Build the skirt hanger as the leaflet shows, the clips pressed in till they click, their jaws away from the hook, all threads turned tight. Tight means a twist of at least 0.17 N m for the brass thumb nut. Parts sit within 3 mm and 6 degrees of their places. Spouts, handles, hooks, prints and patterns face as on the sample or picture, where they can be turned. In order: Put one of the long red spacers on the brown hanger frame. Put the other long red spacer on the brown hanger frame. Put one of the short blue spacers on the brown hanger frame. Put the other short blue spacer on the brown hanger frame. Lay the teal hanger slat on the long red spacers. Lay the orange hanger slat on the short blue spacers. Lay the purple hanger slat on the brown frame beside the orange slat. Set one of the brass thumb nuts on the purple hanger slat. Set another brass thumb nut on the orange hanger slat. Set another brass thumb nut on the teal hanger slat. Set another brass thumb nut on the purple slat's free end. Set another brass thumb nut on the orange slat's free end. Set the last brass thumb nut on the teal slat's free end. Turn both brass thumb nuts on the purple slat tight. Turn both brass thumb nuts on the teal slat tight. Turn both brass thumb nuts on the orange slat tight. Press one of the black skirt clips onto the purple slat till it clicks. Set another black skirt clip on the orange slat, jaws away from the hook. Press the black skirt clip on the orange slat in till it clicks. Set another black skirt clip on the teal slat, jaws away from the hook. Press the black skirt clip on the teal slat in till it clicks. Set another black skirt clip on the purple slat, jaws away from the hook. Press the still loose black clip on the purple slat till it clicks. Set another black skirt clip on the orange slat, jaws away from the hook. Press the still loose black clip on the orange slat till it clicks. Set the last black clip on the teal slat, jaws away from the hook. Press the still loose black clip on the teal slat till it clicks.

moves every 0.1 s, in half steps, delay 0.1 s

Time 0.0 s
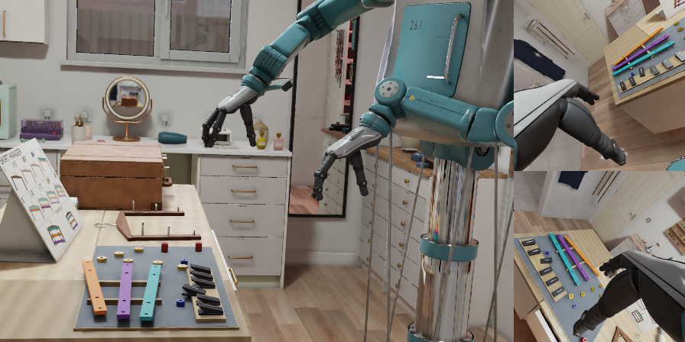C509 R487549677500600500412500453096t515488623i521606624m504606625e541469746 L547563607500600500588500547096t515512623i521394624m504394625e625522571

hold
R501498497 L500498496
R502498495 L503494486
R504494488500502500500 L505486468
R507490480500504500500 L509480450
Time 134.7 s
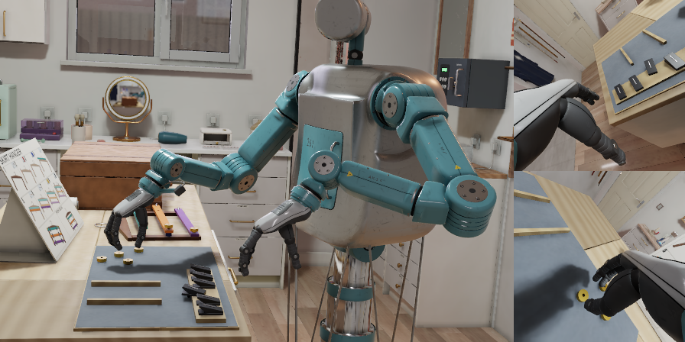C509 R426617680500600500412500452035t515522625i524572625m506572625e491580750 L512600593500600500592500540096t515512623i521394624m504394625e604562580

R503534497
R502530499
R500524500
R500518500
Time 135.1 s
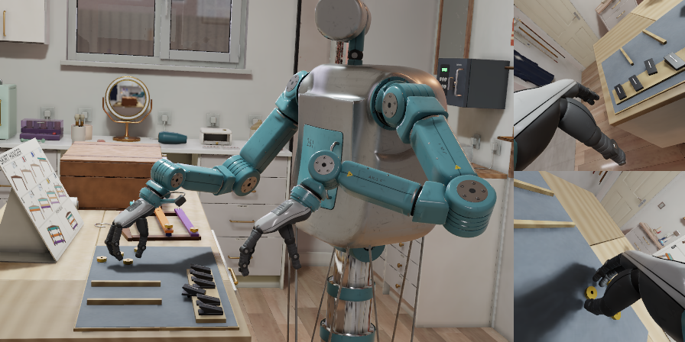C509 R426623680500600500412500452035t515522625i524572625m506572625e492581749 L512600593500600500592500540096t515512623i521394624m504394625e604562580

R500510500
hold
hold
Rt500507500i500495500m500495500
Rt500512500i500489500m500489500
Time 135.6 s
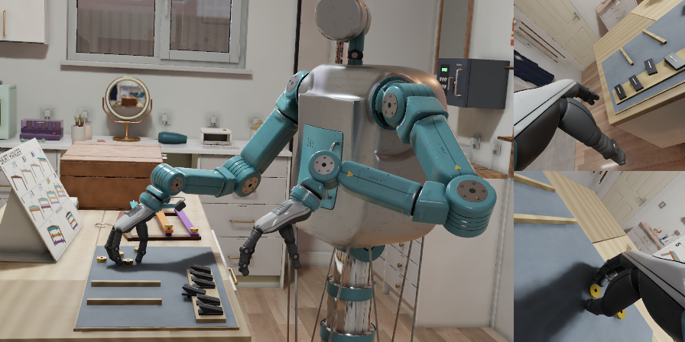C509 R426626680500600500412500452035t515522625i524572625m506572625e493581749 L512600593500600500592500540096t515512623i521394624m504394625e604562580

Rt500512500i500488500m500489500
Rt501504499i499499500m500499500
Rt501508497i499499499m500499498
Rt502513496i499497499m500496498
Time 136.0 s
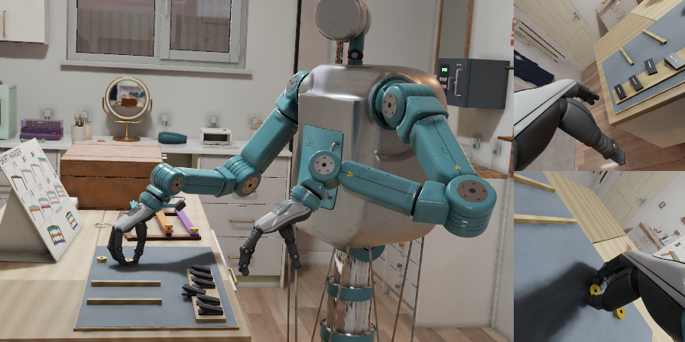C509 R426626680500600500412500452019t515529625i524563626m506564626e493581749 L512600593500600500592500540096t515512623i521394624m504394625e604562580

R500496500i499495498
R500488500t500508498m500494498
R500474500t500506499m500495498
R500460500i500496499
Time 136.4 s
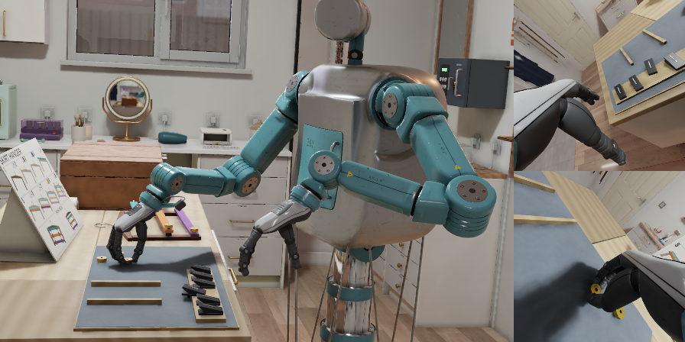C509 R426625680500600500412500452017t515532624i523564625m506565625e493581749 L512600593500600500592500540096t515512623i521394624m504394625e604562580

R500456500t500507498i500497500
R498466501
R498480501
R500492500
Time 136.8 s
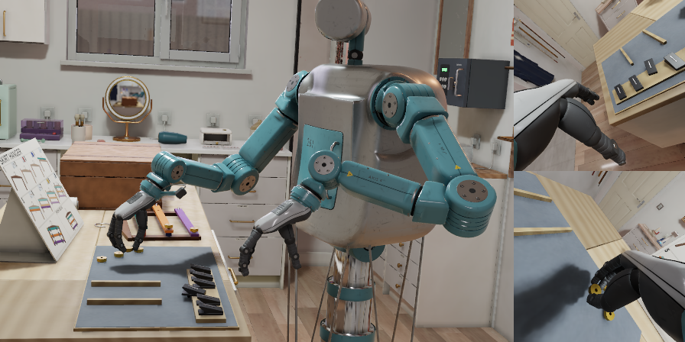C509 R426618680500600500412500452017t515531624i524563625m506564625e491580749 L512600593500600500592500540096t515512623i521394624m504394625e604562580

hold
hold
hold
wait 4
R500492500
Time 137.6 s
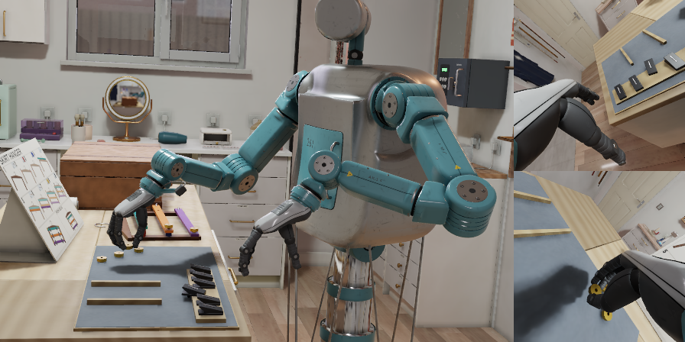C509 R426616680500600500412500452017t515531624i524563625m506564625e491580749 L512600593500600500592500540096t515512623i521394624m504394625e604562580

R500480500
R500464506
R499454515
R498458535
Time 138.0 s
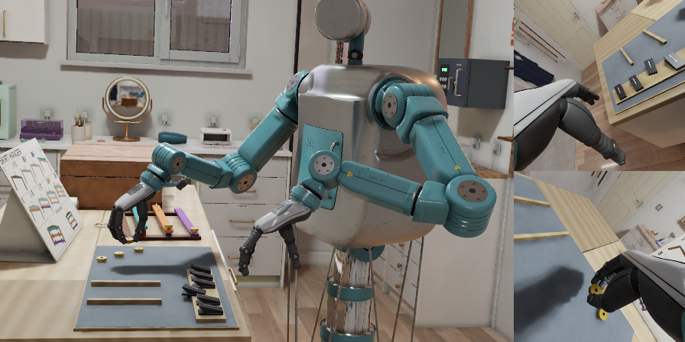C509 R426611681500600500412500452017t515531624i524563625m506564625e490579749 L512600593500600500592500540096t515512623i521394624m504394625e604562580

R497470555
R498486580
R497494599
R497498610
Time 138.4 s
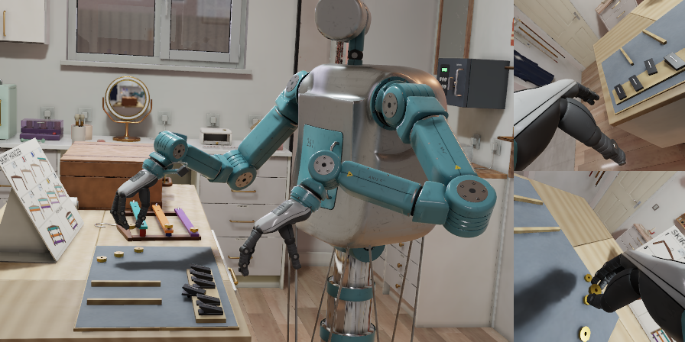C509 R426606691500600500412500452017t515531624i524563625m506564625e490578758 L512600593500600500592500540096t515512623i521394624m504394625e604562580

R495498613
R496498615
R496498615
R498498614
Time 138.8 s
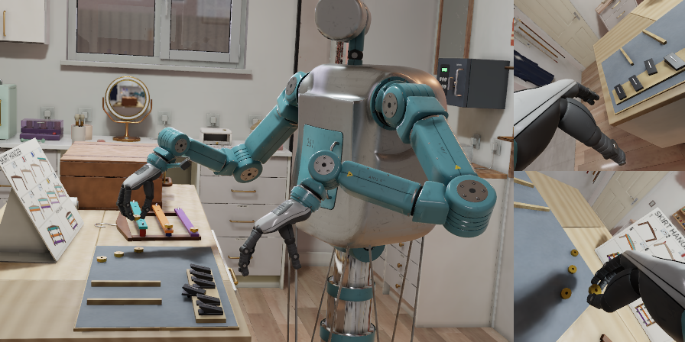C509 R425605717500600500412500452017t515531624i524563625m506564625e495576777 L512600593500600500592500540096t515512623i521394624m504394625e604562580

R497498610
R496498602
R495500589t499508498i500497499
R498504569t499507498
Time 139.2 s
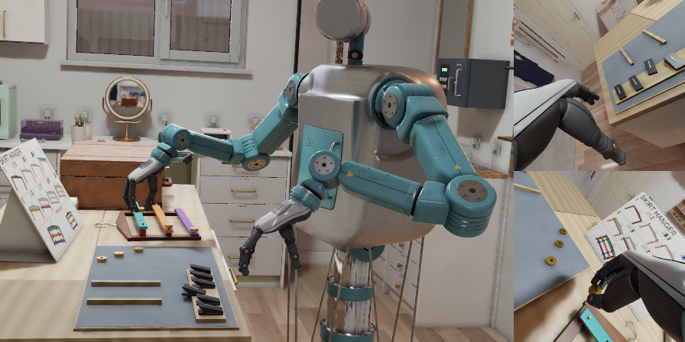C509 R424605737500600500412500452017t515531624i524563625m506564625e501569793 L512600593500600500592500540096t515512623i521394624m504394625e604562580

R499510548
R499516526
R500518511i499498499
R501512502
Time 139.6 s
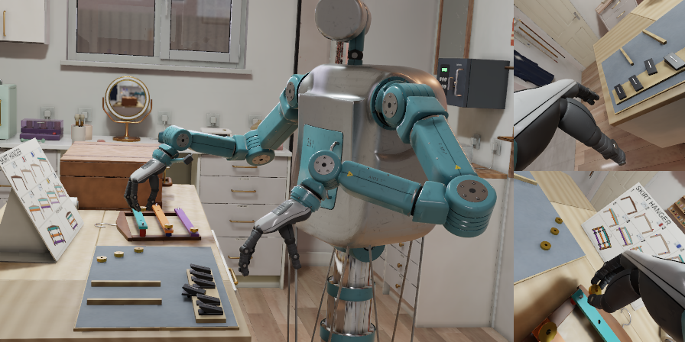C509 R424607748500600500412500452017t514531624i524563625m506564625e505566799 L512600593500600500592500540096t515512623i521394624m504394625e604562580

hold
hold
hold
R499506498
R501512497
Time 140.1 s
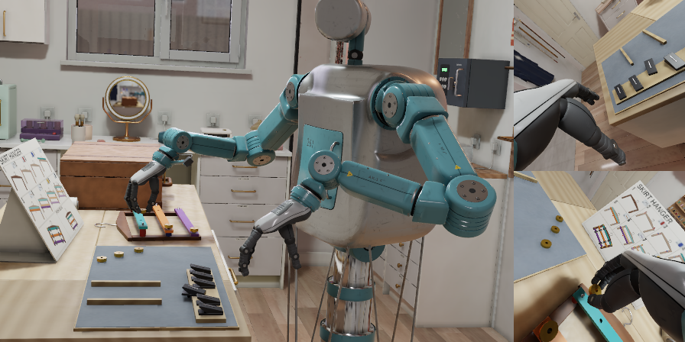C509 R424608748500600500412500452017t514531624i524563625m506564625e505566799 L512600593500600500592500540096t515512623i521394624m504394625e604562580

R503522497
R503528497
R501524497
R501516497
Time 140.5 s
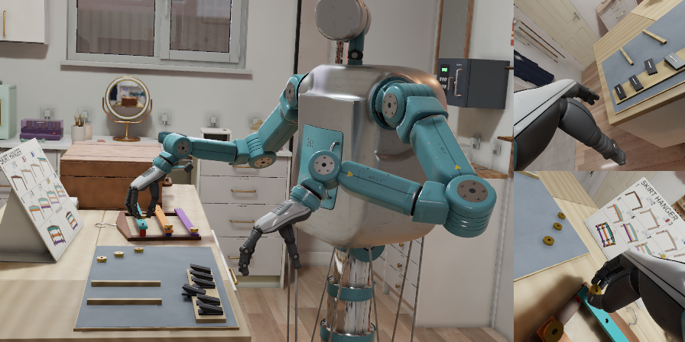C509 R425613748500600500412500452017t514531624i524563625m506564625e506568798 L512600593500600500592500540096t515512623i521394624m504394625e604562580

R500512500t501507498
R500510500
R500508500
R500508500
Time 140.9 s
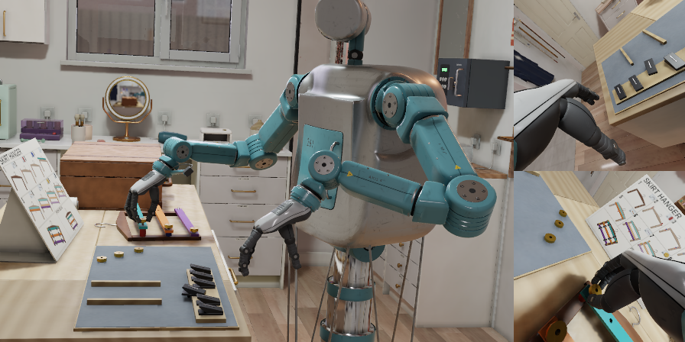C509 R424615748500600500412500452017t514531624i524563625m506564625e507569797 L512600593500600500592500540096t515512623i521394624m504394625e604562580

R500508500t502508498m500495498
Rt502510497i500497499m500494498
Rt502511497i500496499
hold
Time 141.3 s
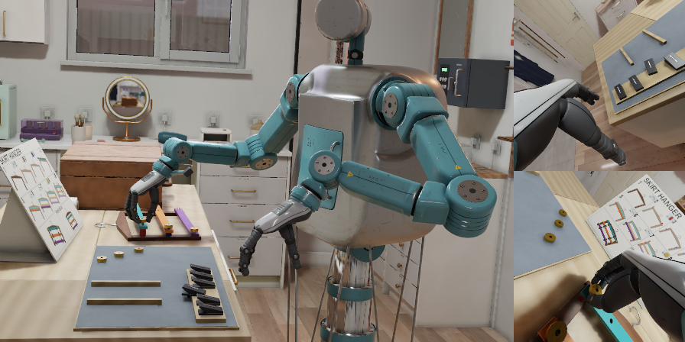C509 R424615748499600500412499452017t515532624i524563624m506564624e507569797 L512600593500600500592500540096t515512623i521394624m504394625e604562580

R502506499m499494498
R502502499
R502494499
R502484499
R500472500t501508498i499498499m500495498
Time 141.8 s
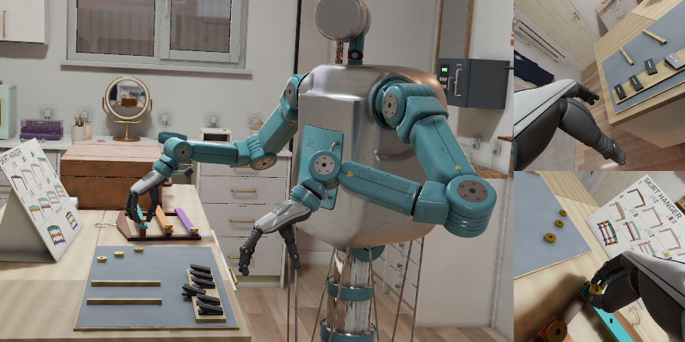C509 R424615748500600500412500452016t515532624i524562625m506564624e507569797 L512600593500600500592500540096t515512623i521394624m504394625e604562580

R500468500t500506499i499498500m500496499
R500472500
R500482500
Rt500508498i500497499m500495498
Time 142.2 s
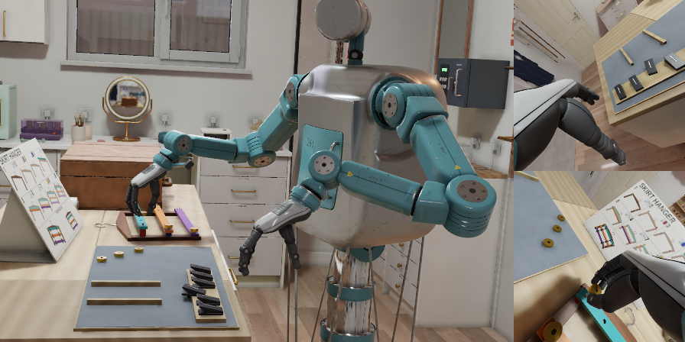C509 R425609748500600500412500452017t515531624i524563625m506564625e506567799 L512600593500600500592500540096t515512623i521394624m504394625e604562580

R500498500
hold
hold
R498506501
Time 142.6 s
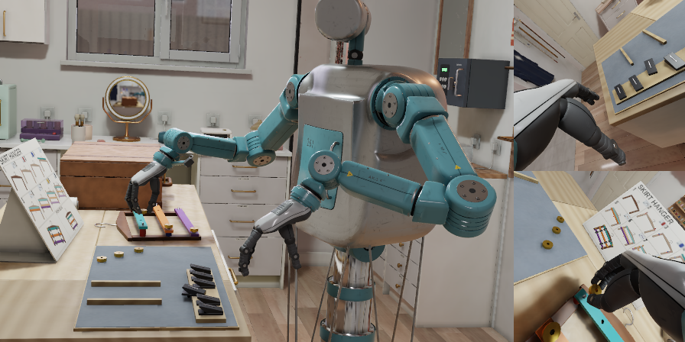C509 R425608747500600500412500452017t515531624i524563625m506564625e506567799 L512600593500600500592500540096t515512623i521394624m504394625e604562580

R498512501
R498522501
R500526500
R500524500
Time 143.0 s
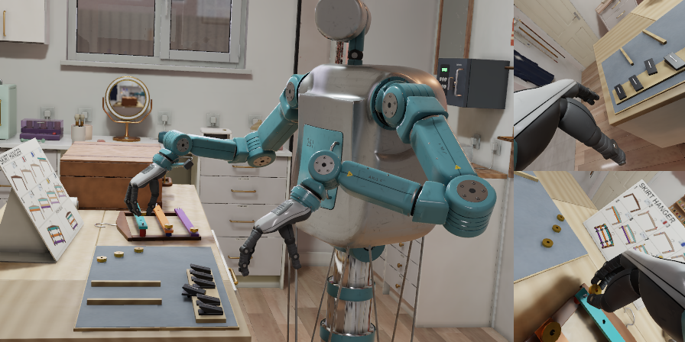C509 R424611748500600500412500452017t515531624i524563625m506564625e506567798 L512600593500600500592500540096t515512623i521394624m504394625e604562580

R500516500
R498512501
R498510501
R500508500
